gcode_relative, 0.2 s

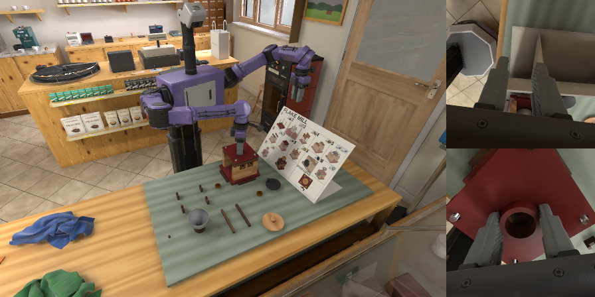R 468 -20 166, 0 0 -100, 71 -71 0, 44. L 480 361 324, 0 0 -100, 97 -25 0, 30. Base. Camera 1103 -638 816, -63 51 -59, 63 77 -1

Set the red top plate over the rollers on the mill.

T1 G91 G1 X-1.8 Y-0.8 Z-0.1 A0.0 B0.0 C0.0 S33.2
